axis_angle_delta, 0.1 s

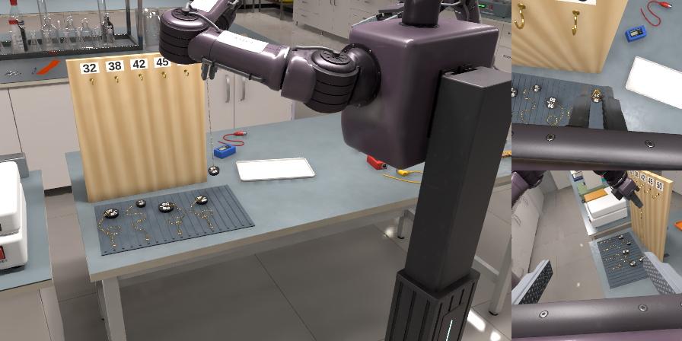R 335 -152 1383, 31 89 -34, 91 -38 -17, 110. L 625 175 1233, 51 -9 -86, -17 -98 0, 13. Base. Camera -581 857 1617, 73 -52 -45, -57 -82 2

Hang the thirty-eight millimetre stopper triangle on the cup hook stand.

right position: 0.0 0.0 0.0
left position: 1.2 2.9 1.5; rotation: 0.00 -1.00 0.00 1.1; gripper: 0.9
base: 0.0 0.0 0.0
